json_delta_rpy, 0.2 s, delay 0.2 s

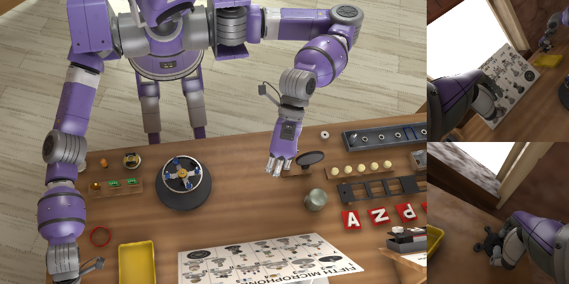R 726 -320 5, 0 0 -100, 98 -20 0, 11, tips 17 28 106, 17 66 108, 6 43 74, -10 40 66. L 473 235 242, 19 -7 -98, -92 34 -20, 22, tips 15 -29 124, 24 -66 125, 6 -65 125, -10 -40 66. Base. Camera 847 -9 1147, -45 10 -89, 16 99 3

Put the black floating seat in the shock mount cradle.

{"right": {"grip": 0.10, "thumb": {"thumb_x": -0.1, "thumb_y": 3.1, "thumb_z": 0.0}, "index": {"index_x": 0.6, "index_y": -2.0, "index_z": -0.2}}}
